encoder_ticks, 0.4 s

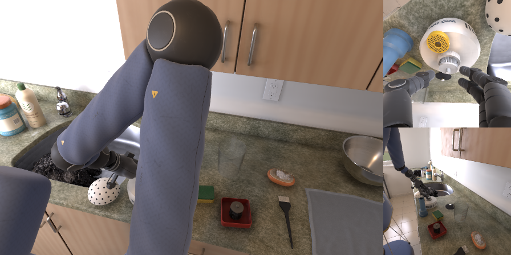R joints 152 5 -116 140 -67 13 148, 539 -43 1035, 53 -29 -80, 44 90 -3, 54, tips 0 -39 177, 15 37 178, -15 37 178. Torso joints 527. Camera -21 -344 1748, 77 17 -62, 24 -97 2
3782,2100,729,3643,1287,2196,3737,54,0,-39,177,15,37,178,-15,37,178,527

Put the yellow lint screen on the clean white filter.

3773,2200,738,3612,1344,2305,3551,60,0,-42,177,15,40,178,-15,40,178,527
